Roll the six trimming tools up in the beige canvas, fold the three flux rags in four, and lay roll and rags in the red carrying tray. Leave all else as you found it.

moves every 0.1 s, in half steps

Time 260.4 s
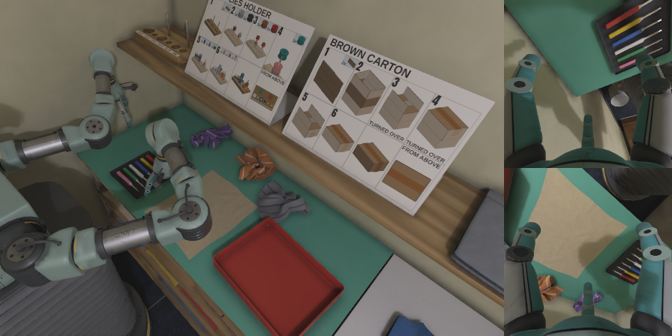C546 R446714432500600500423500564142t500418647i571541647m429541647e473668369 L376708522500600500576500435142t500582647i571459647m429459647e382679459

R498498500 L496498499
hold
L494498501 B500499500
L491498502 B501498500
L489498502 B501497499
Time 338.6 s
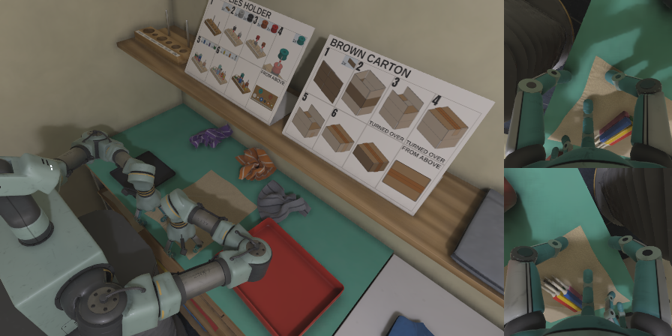C546 R457755400500600500404500527068t500458646i536521647m464521646e513697359 L424759433500600501475499597060t500539647i532481646m468482646e369709476

Lt500507502m493496502
Li505498501m494497501
Lt500502500i504498501m495497501
hold
Lt500500499
L498504498t500497499m498499500
L498508498t500496499
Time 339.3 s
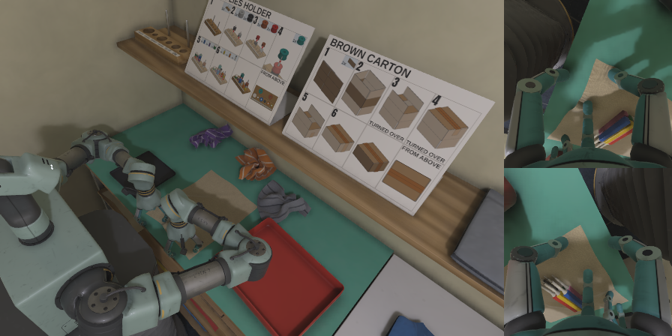C546 R457755401500600500404500527068t500458646i536521647m464521646e513697359 L424758434501600501475500597066t500542647i535480647m464479647e369708476

L498510498i502499501m499499501
Lt500498500m499499501
Li502499501
Lm500500501
Li501499501
hold
Lm501500500
Lt500499500
Li500499501
hold
Lm502501500
Li499499501
hold
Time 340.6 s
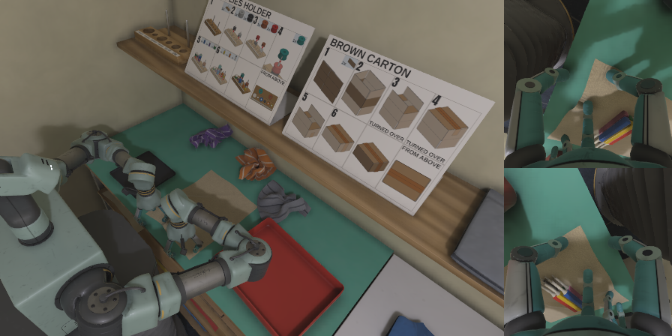C546 R457755400500600500404500527068t500458646i536521647m464521646e513697359 L424758434501600500475500597063t500539647i535480647m465480647e369709476

Lm503501500
hold
hold
Lt500498500i498499501m504502500
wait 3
Li497499501m505502500
Lt500499499
Lm505503500
hold
Li496499501m506503500
Lt500500501m505502500
Lt500499500i495501499m505503499
Lt500491498i487506496m513507496
Lt500484496i478512493m522512493
Lt500482494i475514491m526515490
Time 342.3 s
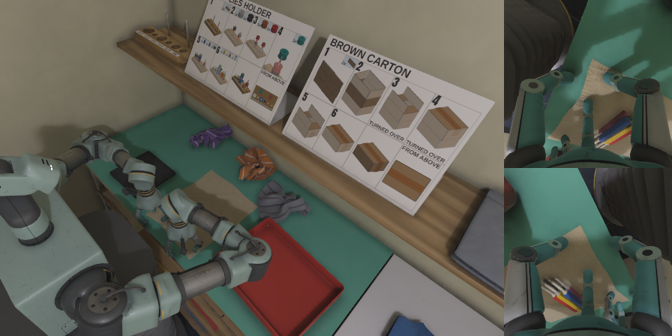C546 R457755400500600500404500527068t500458646i536521647m464521646e513697359 L424759434501600500475500597052t500534645i528484645m469482645e369709476

Lt500482494i483510493m519511492
Lt500508504i514492506m487492506
Lt500518507
Lt500522507
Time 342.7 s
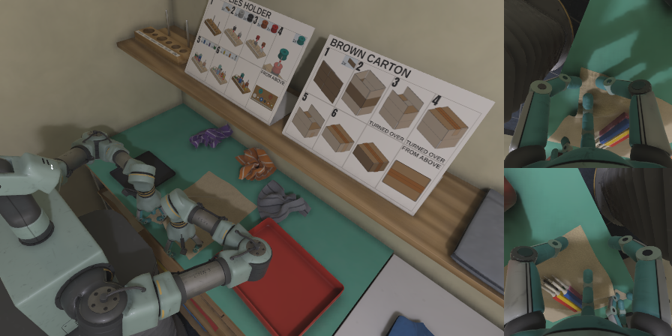C546 R457755400500600500404500527068t500458646i536521647m464521646e513697359 L424759433501600501475499597031t500524644i520488644m480488644e369709476

Lt500520505i511493503m488493503
Lt500517503i509494502m489494502
Lt500515503i509494502m490494502
Li509495502m491495502
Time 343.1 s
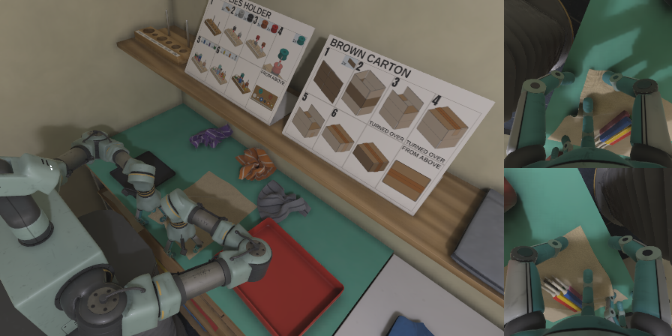C546 R457755400500600500404500527068t500458646i536521647m464521646e513697359 L424759433501600501475499597049t500534646i527484645m472484645e369709476

Lm492495502
Lt500506502i504498502m496498502
L495510503t500497500i496502500m504502500
L495512505t500490497i488507497m512507497
L495514505t500482494i479512492m521512492
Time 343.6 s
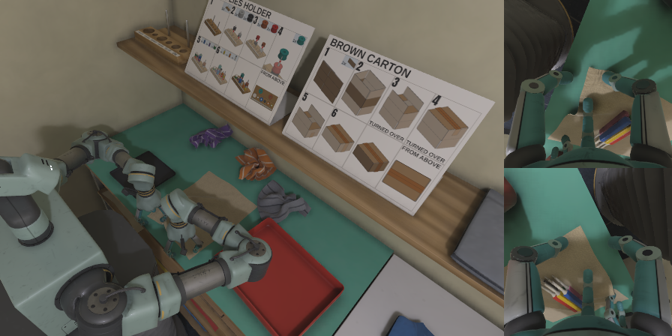C546 R457755400500600500404500527068t500458646i536521647m464521646e513697359 L424759433501600501475499597048t500532646i528483646m473484646e369709476

Lt500480493i476515490m523513490
Lt500483494
Lt500507504i510494507m490494507
Lt500513507i517490509m483490509
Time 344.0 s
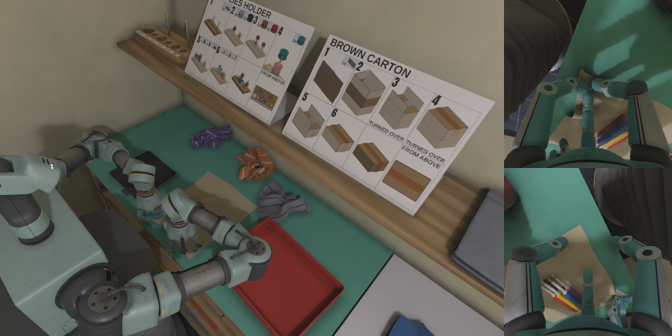C546 R457755401500600500404500527068t500458646i536521647m464521646e513697359 L423760435500600501475499597008t500516641i509495639m491495639e368709476

Lt500514508i514492507m486492507
Lt500514506i511493505m489493505
Lt500513505i510494504m490494504
Lt500514505i511493505m490494505
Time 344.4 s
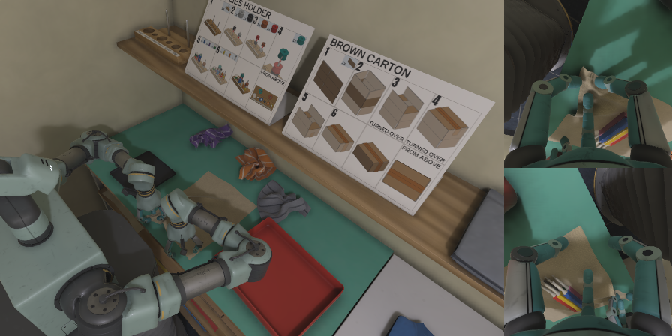C546 R457755400500600500404500527068t500458646i536521647m464521646e513697358 L424759434501600501475499597024t500520645i517490644m482490644e368709476

Lt500515505i511493505m489493505
Lt500516504i512492505
Lm488493504
Lt500514503i513492504m488493504
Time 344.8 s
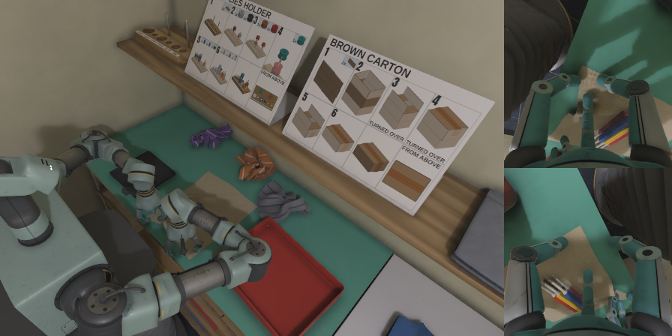C546 R457755400500600500404500527068t500458646i536521647m464521646e513697359 L424759434501600501475499597029t500525646i519490645m481489645e368709476

Lt500513503i514491505m487493504
Lm486492504
Li515490505
Li516490505m485492504
Li517489505
Lt500511503i518489505m484492504
hold
Lt500502501i504497502m496499502
Lt500494498i493504497m507505497
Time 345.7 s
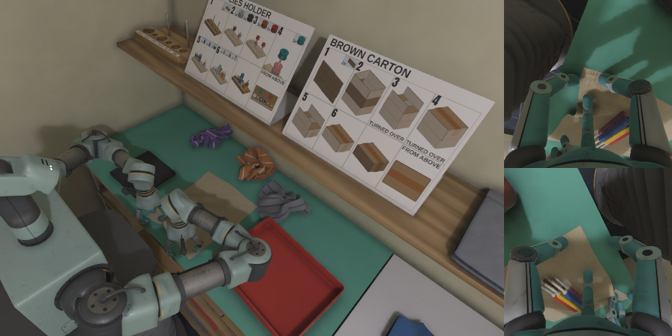C546 R457755400500600500404500527068t500458646i536521647m464521646e513697359 L424759434501600501475499597033t500527646i521488646m479488646e368709476

Lt500486495i483510492m517510492
Lt500481492i477514488m523513488
hold
Lt500488496i491505496m509505496
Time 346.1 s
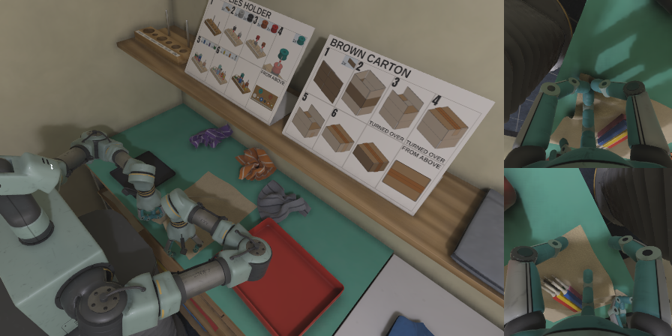C546 R457755401500600500404500527068t500458646i536521647m464521646e513697359 L423760435500600501475499597000t500512640i505499638m494498638e368709476

Lt500497501i495500500m505501500
hold
Lt500500502i497500500m503500500
Lt500498501i496500500
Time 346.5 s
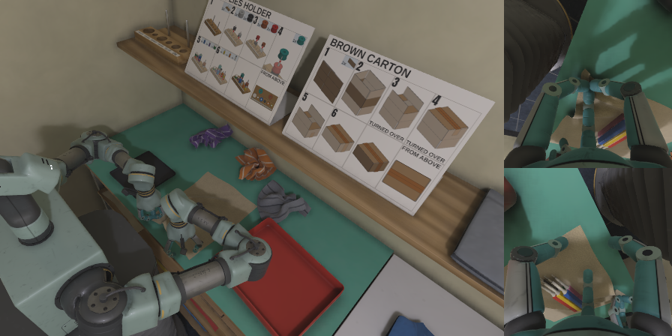C546 R457755401500600500404500527068t500458646i536521647m464521646e513697359 L423760435501600501475499597000t500511642i506499641m494498641e368709476

Lt500499502i498499501m501499501
Lt500500502
Li499499501m501499501
Lt500497500i495502498m506502498
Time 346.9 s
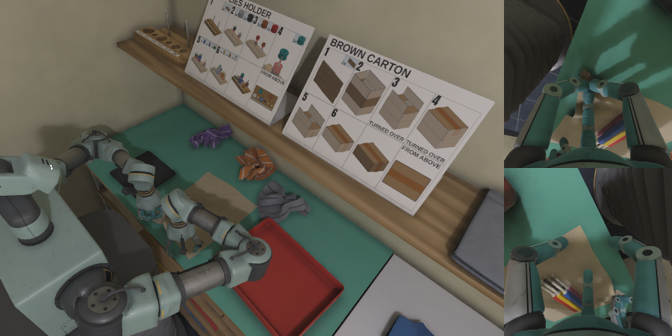C546 R457755401500600500404500527068t500458646i536521647m464521646e513697359 L423759434501600501475499597000t500510643i506498642m493497643e368709476

Lt500492497i488505493m512506493
Lt500489495i485507490m515508490
Lt500488494i484507489m516508489
hold
Li484507489
hold
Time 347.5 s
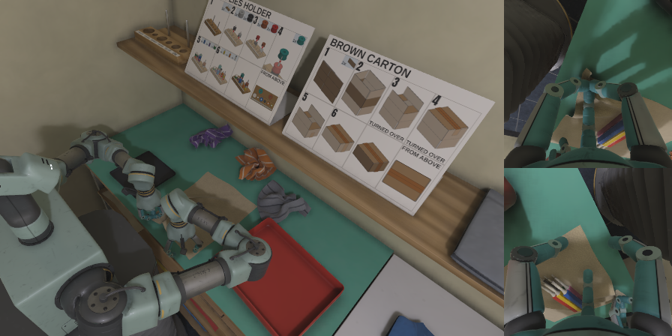C546 R457755401500600500404500527068t500458646i536521647m464521646e513697359 L423759435500600502474499597000t500509643i505499642m495499642e368709476

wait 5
L501504494
L501502494
L501498494
L501494496
L501490496
L500486498
L500484498t500488494i483507489
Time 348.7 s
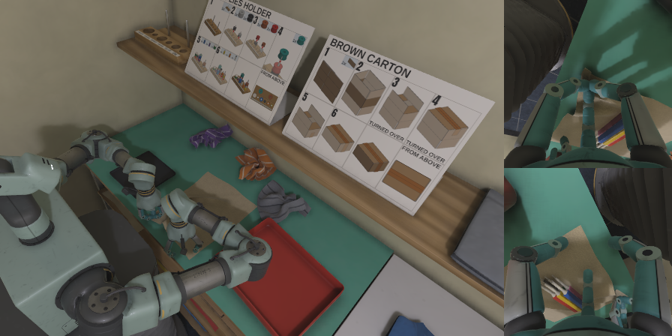C546 R457755401500600500404500527068t500458646i536521647m464521646e513697359 L424759434500600501475499597000t500509643i506499642m495498642e368708476

L500482498m516508489
L500484500t500488493i483508488
L500484500t500501503i501498504m498498504
L500486498
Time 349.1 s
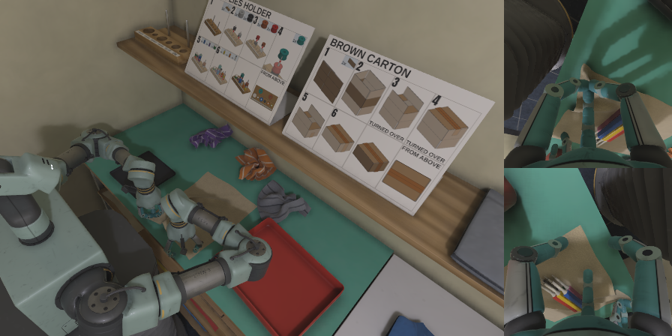C546 R457755401500600500404500527068t500458646i536521647m464521646e513697359 L424756435500600501475499597000t500509644i506498644m494497644e369707476

L500488498t500500502i500499503m500499503
Lt500496500i496501500m504501500
Lt500495500m504502500
Li498501499m503501499
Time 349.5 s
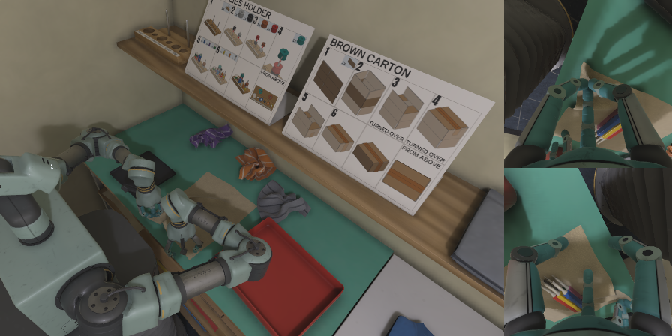C546 R457755401500600500404500527068t500458646i536521647m464521646e513697359 L424755435500600501475499597000t500509647i507496647m493496647e369706477

Lt500496498i493504497m507504497
Lt500495497i492504496
L501494496m507504496
L501490494m507504496
L501490494
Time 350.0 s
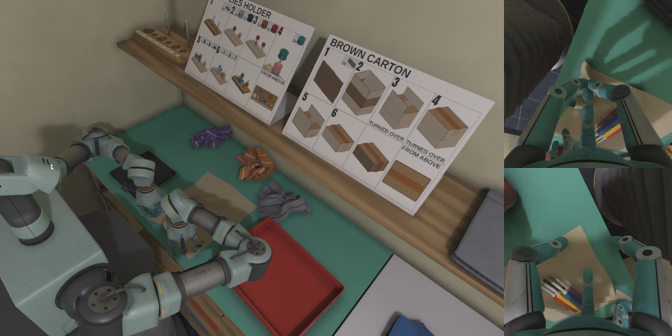C546 R457755401500600500404500527068t500458646i536521647m464521646e513697359 L424755434500600501475499597000t500508647i506497648m494496648e370706477

hold
hold
hold
R500496500500504500500 L501494496
R502496502500508500500i499500500m501500500 L501492496t500496498i494504497m506504497
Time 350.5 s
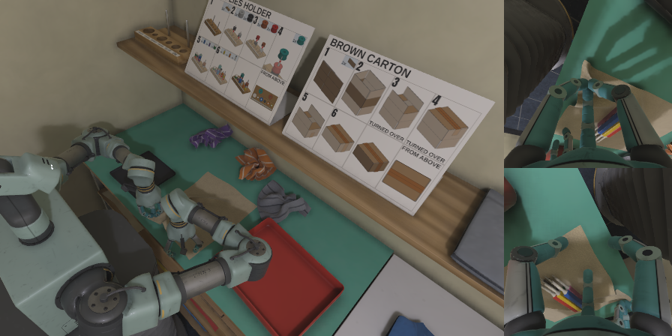C546 R457755401500600500404500527068t500458646i536521647m464521646e513697359 L424754434500600501475499597000t500508647i506497648m494496648e370706477

R505494505500512500500t500504499i495497499m505497499 L503490495t500498498i496502497m503502497
R507494506500516500500t500502500i499499500m501499500 L506488493t500500499i500500498m500500498
R509494508500520500500t500504499i495497499m505497499 L506488491t500506499i507496499m493496499
R509494508500522500500t500499501i500500501m500500501 L508488491t500503500i504498500m496498500
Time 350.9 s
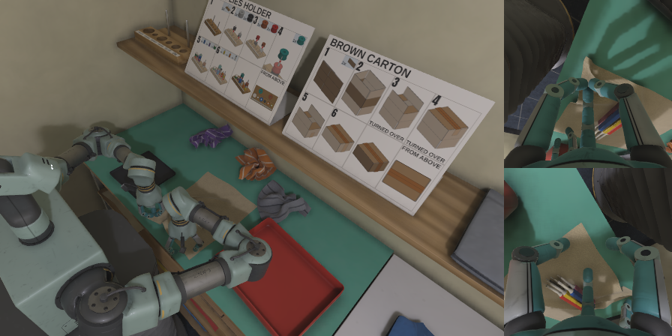C546 R458754402500600500407500536060t500461646i533519646m468519646e513698358 L425752433500600501475499597005t500511646i509495646m491495646e372705477

R509494508500522500500t500500501m499501501 L508490491t500507500i507496500m493496500
R509496508500520500500i500500501m499500501 L508490491t500504500i504497500m497498500
R507496508500520500500i500501500m499500500 L508492489t500507500i506496500m494496500
R507496508500520500500t500501500i499499500m501499500 L511492488t500504500i503498500m497498500
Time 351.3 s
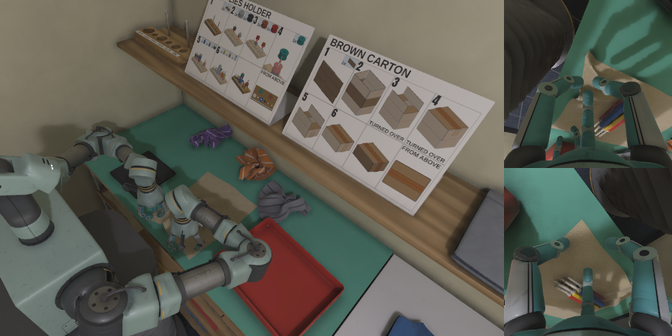C546 R460754404500600499412500547062t500461647i533519647m466519647e513698358 L426751432500600501475499597019t500518646i515491646m485491646e374704476

R507496508500520500500i500500499m501500500 L511494488t500506500i505497500m495497500
R507496508502518498500 L511494488
R507498508502518498500 L511496486t500505500i505497500m495497500
R505498507500520500500t500501499i499500500m502499499 L512496484e519498498
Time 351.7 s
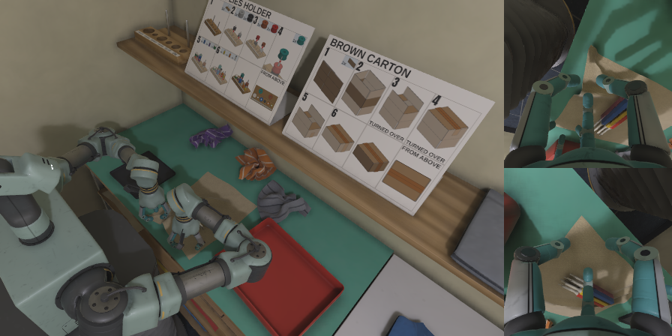C546 R461753405500600500417500556060t500461647i533519646m467519647e513699358 L428751430500600501475499597030t500524646i520489646m480489646e377704476

R505498507500522500500t500501500m501500500 L514498482t500505500i504497500m495497500e523496497
R505498507500522500500i500500501 L516500481i504498500
R505500507500522500500 L517500479t500505500i504497500m495497500
R505500507500520500500t500501500i500499500m501499500 L517500479i504498500
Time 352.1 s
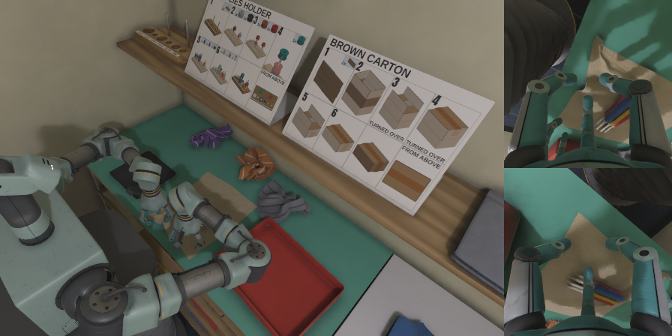C546 R462754407500600500425500566059t500462647i533519647m468519647e512700358 L431751427500600501475499597041t500529646i524486646m475486646e381704475

R503500505500516500500i499499500m500499500 L514500481t500504500i504497500m496498500
R503502505500512500500 L512502484t500503500i504498500m497498500e520498494
R502504502500508500500 L506506489e509498498
R500506500 L503510495
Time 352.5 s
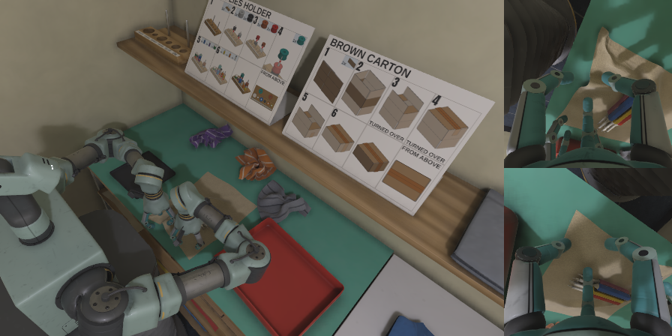C546 R462754408500600499429500571058t500463647i532518647m468518647e512701359 L433752425500600501475499597049t500532646i528484646m472484646e385704474

R498506498 L501514496t500501500
R498506498 L500514498
R498504498
hold
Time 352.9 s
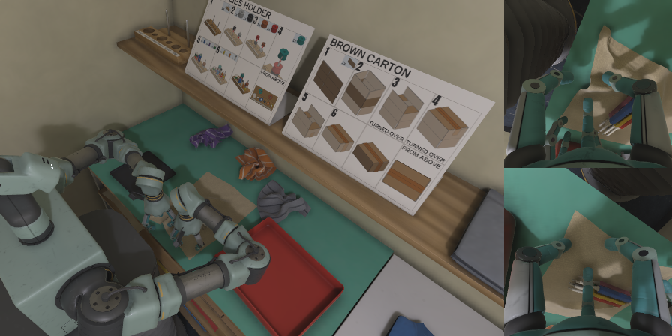C546 R462756408500600500430500571058t500463647i532518647m468518647e512702358 L433754425500600501475499597050t500533647i529483646m472484647e384705474

hold
L498498498
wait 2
R500500498 L498500498
L498504498
R500504498 L498508498
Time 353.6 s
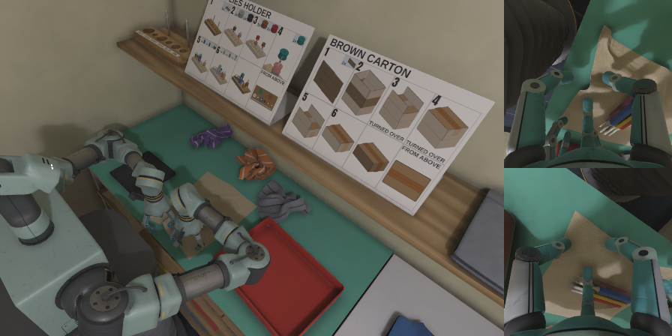C546 R462756408500600500430500571058t500463647i532518647m468518647e512702358 L433755425500600501475499597050t500533647i529483646m472484647e384705473

R498504498 L498512498
R498506498 L500514498
R498506498 L500514500
R498506500 L500512500
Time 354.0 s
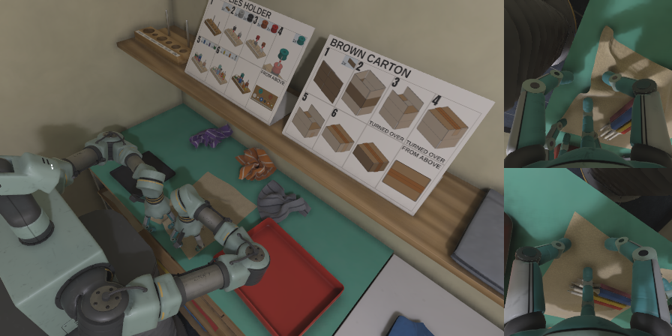C546 R462757407500600499430500571058t500463647i532518647m468518647e512703358 L433757425500600501475499597050t500533647i529483646m472484647e384707473

R500504500 L498508500
L498504498
hold
R498498498
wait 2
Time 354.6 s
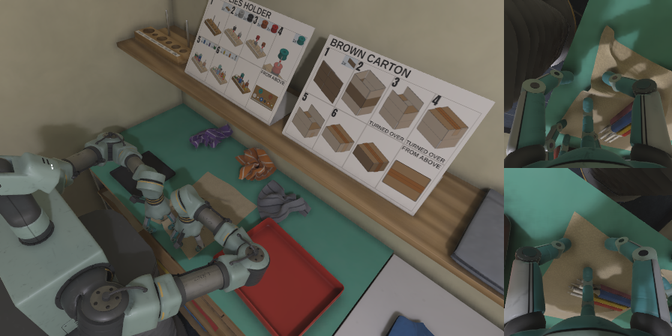C546 R462758408500600499430500571058t500463647i532518647m468518647e511703358 L433758425500600501475499597050t500533647i529483646m472484646e383708473

hold
R498504498
R500508498t500501500i499500500m501500500 L498500498i499500500
Rt500504499i494497499m506497499 Lt500495499i494503499m506503499
Rt500501500i499500500m501500500 Lt500491497i488507496m512506496
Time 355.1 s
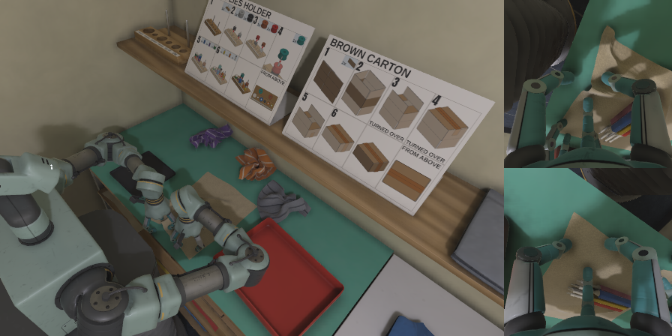C546 R462758408499600500430500571055t500465646i532518647m469518646e511704358 L433758425501600501475499597044t500530646i526485646m474485646e383708473

Rt500504499i494497499m506497499 Lt500489497i486508495m515508495
Rt500507498i489494497m510494497 Lt500503501i504498501m496498501
Rt500512497i483491495m516491495 Lt500506502i508496503m492496503
Rt500512496i481490493m516491494 Lt500506502
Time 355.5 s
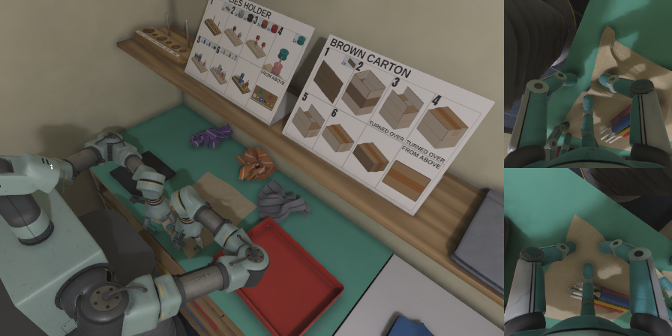C546 R463759407499600499430500571033t500473644i520512643m480511643e511704358 L433759425500600501475499597040t500529646i524486646m477486645e383708473

Rt500507499i490495497m508496498
Rt500490503i512507504m488507504 Lt500501501i502498501m497498501
Rm485509506 Lm497498502
R498498498t500489504i511506504m489506504 Lt500498500i498501500m502501500
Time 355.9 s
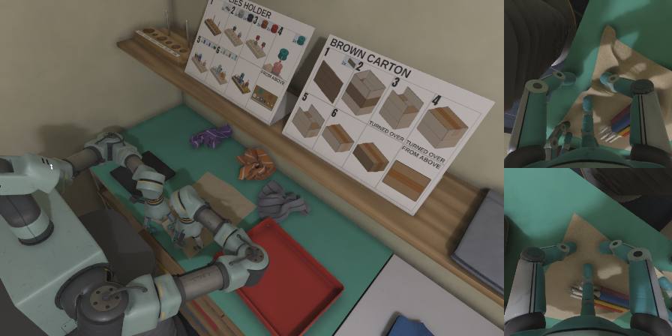C546 R462759408500600500430500571041t500471645i524514645m476514645e511704358 L433758425500600501475499597043t500530647i526485646m475486646e383708473

Rt500492503i506503502m494504502 Lt500494498i492505498m508504498
Rt500496502i503501502m497502502 Lt500490496i487508495m513507495
Rt500502500i496498500m504498500 Lt500490497i488507495m513507495
Rt500507498i491495497m510495497 Lt500504502i506497502m494497502
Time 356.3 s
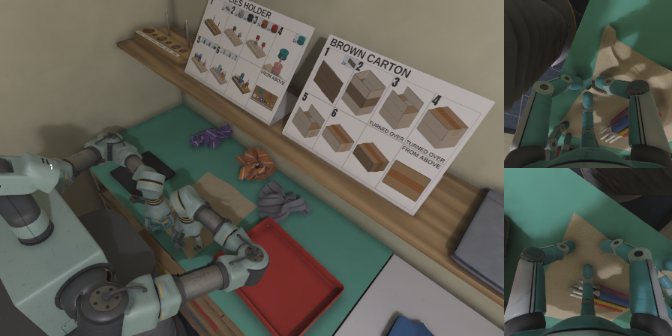C546 R462759408500600500430500571043t500470646i526515646m475514646e511704358 L433759425500600501475499597020t500521643i515492642m486492642e383708473

Rt500508498i490494497m511494497 Li510494504
Rt500505499i494497498m506496498
Rt500496502i508504503m492505503 Lt500504501
Rt500494502m490506503 Lt500503501m497498501
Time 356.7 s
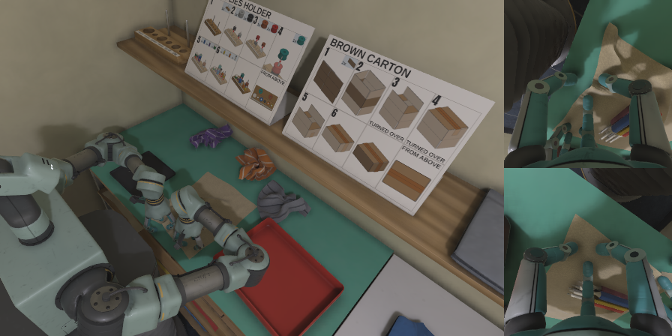C546 R463759407500600499430500571030t500474645i519511644m482510644e511704358 L433759425500600501475499597037t500527646i523487646m477487646e383708473

Rt500493502 L500498500
Rt500493502i505503502m494503502 Li501499501m497498502
Rm495503502 Lt500502501
Rt500495502m496502502 Lt500501500i500501500m499500501
Ri503503501m496503501 Lt500495498i495503498m504503498
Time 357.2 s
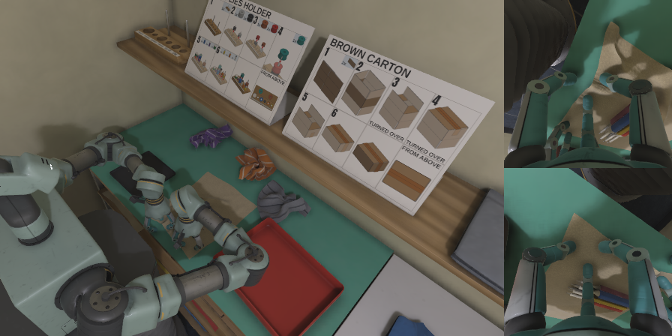C546 R462758408500600500430500571040t500471646i524513646m476513646e511704358 L433758425500600501475499597039t500529647i524486647m477486646e383708473

Rt500498501i502502501m498502501 Lt500491497i490506496m509506496
Rt500505498i494497498m506497498 Lt500487495i485509493m515509493
Rt500510496i487493495m512493495 Lt500488495i485508493m514508493
Rt500513495i483491493m516491493 Lt500494499i493504498m507504498
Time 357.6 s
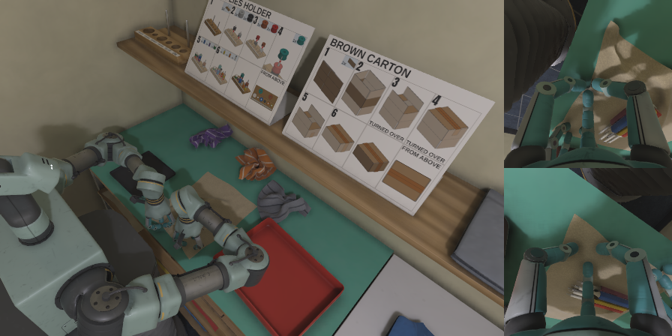C546 R462759407500600499430500571024t500477644i516509643m483509643e511704358 L433759425500600501475499597006t500514641i508495640m492495640e383708473

Rt500509497i488494495m511494495 Lt500500502i501499502m499499502
Rt500492504i510506505m490506505 Lt500503503i505497504m496497504
Rt500491504i513507506m488507506 Lm496497503
R498498498t500492504m490506505 Lt500503502i505497503m495497503
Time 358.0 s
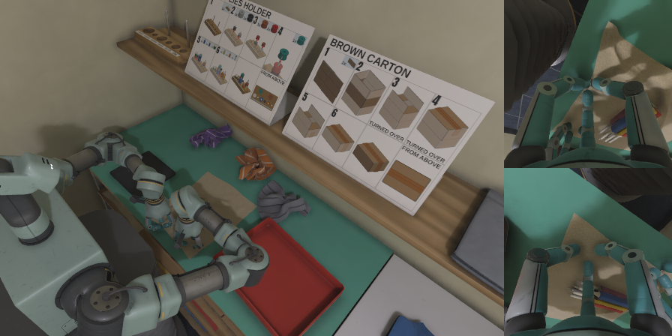C546 R462759408500600500430500571027t500478645i518511645m481511645e511704358 L433759425500600501475499597013t500516644i512493643m488493643e383708473

Rt500494503i506503502m494503502 Lt500506502i507496503m493496503
Rt500494502i505503502m495503502 Lt500508502i508495503m492495503
Rt500494502i505503502m495503502 Lm493496502
Rt500493502m495503502 Li504498501
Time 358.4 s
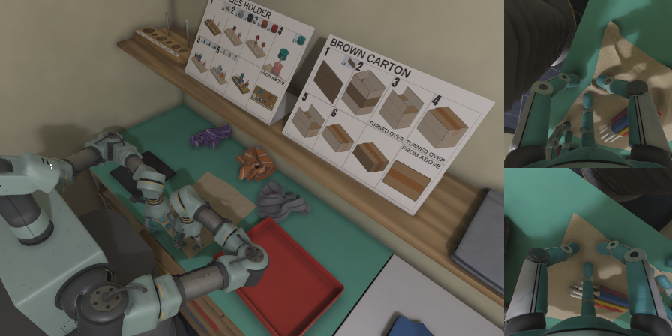C546 R462759408500600500430500571031t500476646i520512646m480512646e511704358 L433758425500600501475499597030t500524646i520488646m481489646e383708473

Rt500496502i503501502m497502502 Lt500501501i501500501m497499501
Rt500503500i495497499m504498499
Rt500509497i489494495m511494495
Rt500512495i485492493m514492493
Rt500508497i492495496m508495496
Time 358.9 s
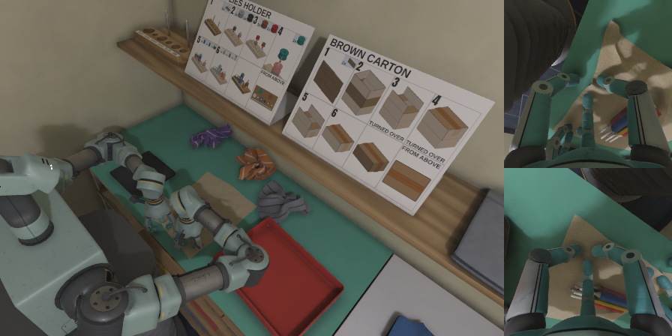C546 R462759407500600499430500571013t500483643i511507642m488507642e511704358 L433758425500600501475499597031t500524647i520488647m480488646e383708473

Rt500493503i510505505m491505505
hold
Rt500491505i509505505m491505505 Lt500498500i499501500m500500501
Rt500493504i505503503m495503503
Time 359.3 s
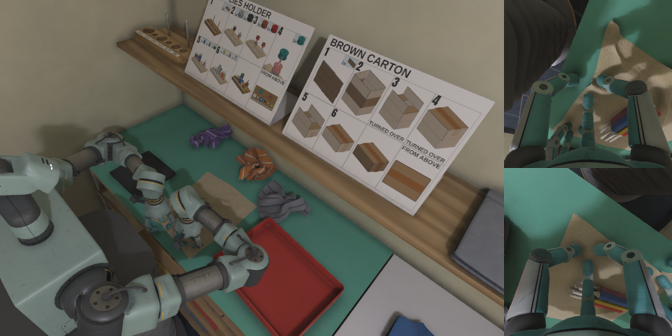C546 R462759408500600500430500571022t500480645i517509645m484509645e511704358 L433758425500600501475499597030t500523647i520488647m480488647e383708473

Rt500496502i503502502m497502502
Rt500502500i496498499m504498499 Lt500494498i492504497m507504497
Rt500506498i491495496m509495496 Lt500490496i487507494m512507494
Rt500505498i492496497m508496497 Li489506495
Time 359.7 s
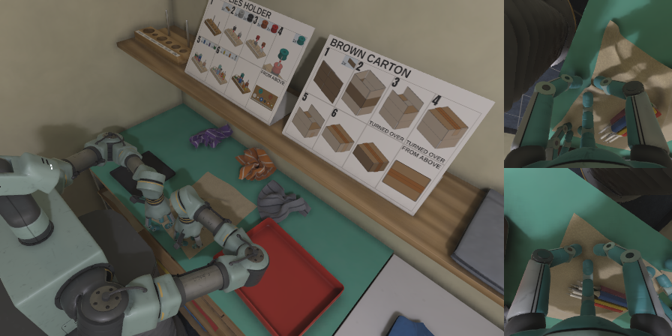C546 R462759407500600499430500571017t500482645i514508645m486508645e511704358 L433759425500600501475499597016t500517645i513492644m486492644e383708473

Rt500503499i497498499m503498499 Lt500497499i496502499m504502499
Rt500495502i508505503m492504503 Lt500501501i502499502m498499502
Rt500494503 Lt500503502i504498503m496498503
Rt500493503
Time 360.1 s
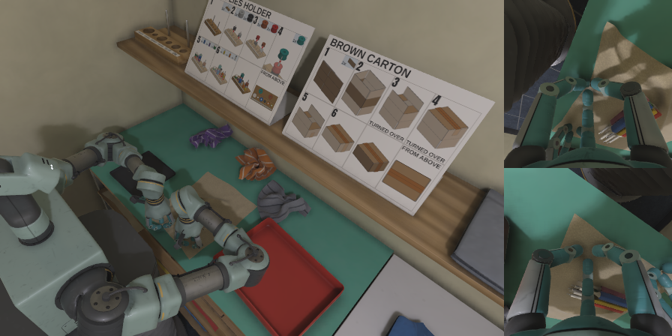C546 R462759407500600499430500571019t500482645i515509645m485508645e511704358 L433759425500600501475499597010t500515645i511494644m489493644e383708473

Rm496503502
Rt500494503i503502502 Li502499501m498499501
Rt500494503 Lt500501501
Rt500493503m497503502 L498500498i502499501m498499501
Rm497503502 Lt500499500i499501500m501500500
Rt500492503 Lt500495498i492504497m507504497
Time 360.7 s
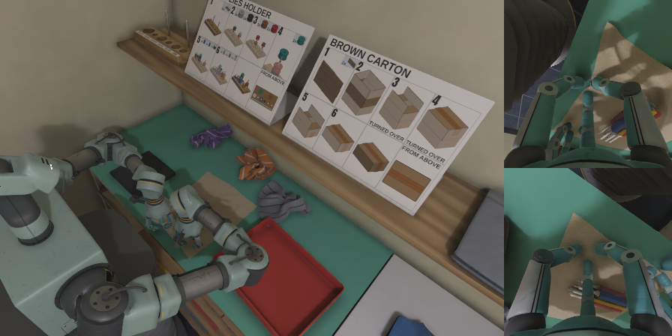C546 R462758408500600500430500571023t500481646i517510646m483510646e511704358 L433759425500600501475499597015t500516646i513492646m486492646e383708473

Ri503502502m497503502 Lt500491496i487508493m513507494
Li489506494m511506494
Rt500492502m496504502 L500498498t500490495i488507492m512507492
Rt500491502 Li490505494m510506494
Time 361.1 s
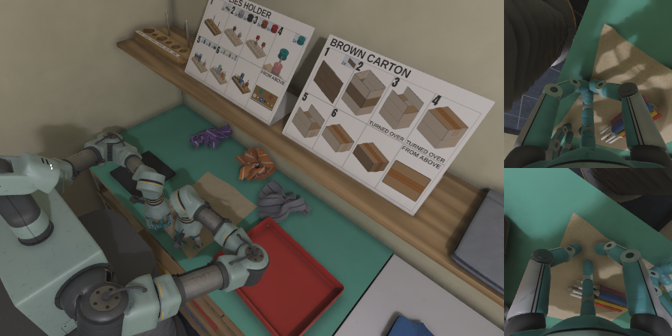C546 R462758408500600500430500571024t500479647i517510647m483510646e511704358 L433759425500600501475499597000t500509643i505498642m494496642e383708473

Ri504503501 Lt500489494i486507491m514508491
Lt500488494i485508490m515509490
hold
Rt500494502m495504502 Lt500488493
Lt500488493i484508489m516509489
Rt500495502
hold
Lt500487493
Rt500495502
hold
Rt500496502m494504502 Li483508488m516509488
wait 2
R501502496t500494501i504502501m494505501 L500496500
R501500496t500492501i506503501m491506501 L500492500
